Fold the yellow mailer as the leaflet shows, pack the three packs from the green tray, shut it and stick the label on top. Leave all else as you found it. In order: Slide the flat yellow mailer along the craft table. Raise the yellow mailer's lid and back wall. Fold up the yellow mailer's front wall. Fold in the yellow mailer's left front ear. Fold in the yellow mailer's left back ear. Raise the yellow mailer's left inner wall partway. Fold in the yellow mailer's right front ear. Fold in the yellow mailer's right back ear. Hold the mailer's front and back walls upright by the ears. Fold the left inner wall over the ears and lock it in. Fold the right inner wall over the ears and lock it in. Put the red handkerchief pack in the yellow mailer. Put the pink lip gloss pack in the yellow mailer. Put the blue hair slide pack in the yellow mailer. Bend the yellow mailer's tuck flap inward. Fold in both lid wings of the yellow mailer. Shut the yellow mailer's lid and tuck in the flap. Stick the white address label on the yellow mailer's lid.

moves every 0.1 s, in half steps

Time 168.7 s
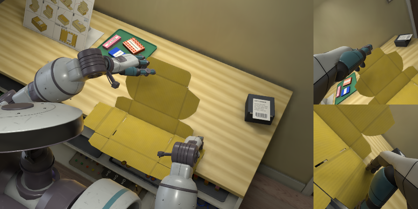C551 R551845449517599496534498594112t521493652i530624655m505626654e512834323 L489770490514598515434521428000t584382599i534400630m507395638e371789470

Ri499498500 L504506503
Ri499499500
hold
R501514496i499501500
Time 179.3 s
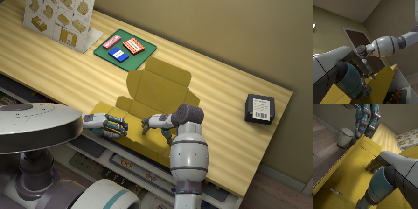C551 R515845476498600502413497549116t522488652i530622656m505626654e536818359 L473827467578562494438579505034t519468653i530414654m506414654e330817407

Rt500508502i500499500m501498501 L407520511498498498500
Rt499506502i500501500 L406520517500502500500t500503501
L406522517t501501500
L415522515500504500500t502499500
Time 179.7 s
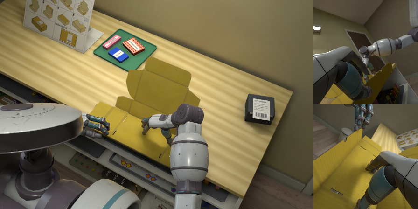C551 R515845476498600502413497549116t522488652i530623656m505626654e536818359 L456830469579561494439579505037t519472653i530414654m506414654e321813399

Rt499506502m500499501 L427520513t502499500e470482483
Rt499505502i500501500 L454512509t502499500e479486493
Rt500504501i500502499 L481510505e488492496
hold
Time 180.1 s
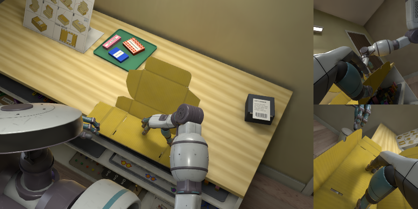C551 R515845476498600502413497549115t522488652i530622656m505626654e536819359 L446832470579561492439579506036t521471653i530414654m506414654e316810396

hold
hold
hold
Rt499504502
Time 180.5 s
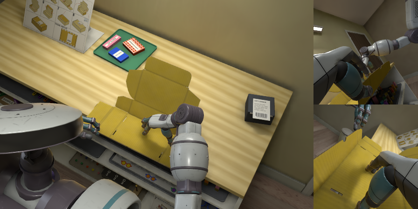C551 R515845476498600502413497549116t522487652i530621656m505626654e536818359 L446833470579561492439579506036t521470653i530414654m506414654e316810396

Rm501500501 L500504502
hold
Rt499507502i500502499m501499500 L500504502
Ri500503499
